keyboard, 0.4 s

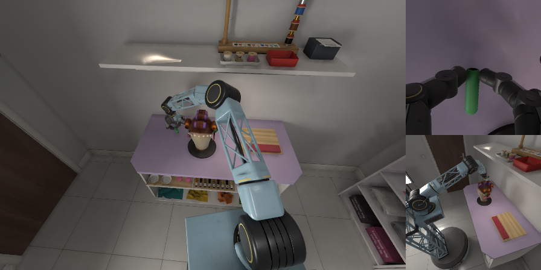R -224 873 873, -3 97 24, 88 -9 46, 15, tips 0 -21 176, 30 97 175, 0 17 178, -30 96 176. Base. Camera 937, 0 74 67, 100 0 0

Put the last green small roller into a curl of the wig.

> d20 r56 w3 i4 e8 l16 x14 thumb 0 1 -1 middle 0 -3 -1 ring 0 -1 0
